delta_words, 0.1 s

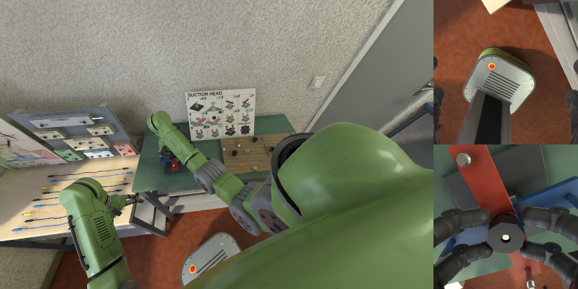R -231 659 439, 0 100 0, 98 0 -21, 26, tips 18 -21 130, 18 21 131, -18 21 131, -18 -21 131. L -386 667 145, 0 100 0, 44 0 90, 126, tips 18 74 147, 18 -74 147, -18 -74 147, -18 74 147. Base. Head -35 52. Camera 736, 0 79 62, 100 0 0

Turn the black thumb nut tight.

R down 1 ccw 16 open 1t500500500i500500500m500500500r500500500 L right 0 tipaway 0 B500500500
